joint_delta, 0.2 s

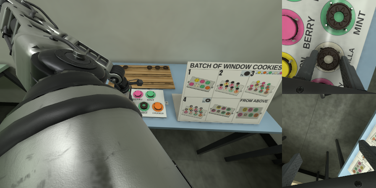R joints 111 42 -66 115 -56 115 -95, 305 -153 400, 0 0 -100, 0 100 0, 110. L joints 55 108 -102 137 -120 41 3, 205 366 36, 16 -11 -98, -58 -82 0, 43. Torso joints 481. Base. Head 57 50. Camera 82 65 499, 35 54 -77, 84 -54 0

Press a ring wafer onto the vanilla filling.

L499497498498497498503495 B500500500 E500500
